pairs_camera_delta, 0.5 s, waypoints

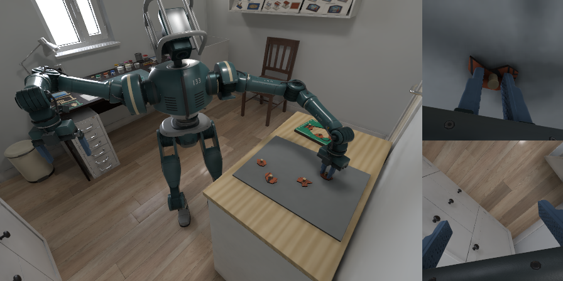R -481 50 702, 5 79 61, 97 -19 16, 110. L 511 146 921, 5 79 61, 47 52 -71, 23. Base. Camera 732, -5 -79 -61

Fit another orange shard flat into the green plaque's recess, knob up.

R: position x=+0 y=+0 z=+0 | L: position x=+0 y=-3 z=-2 rotation rx=+0.1 ry=+0.0 rz=+0.0 grip=-23 | base forward=+0 left=+0 turn_left=+0.0
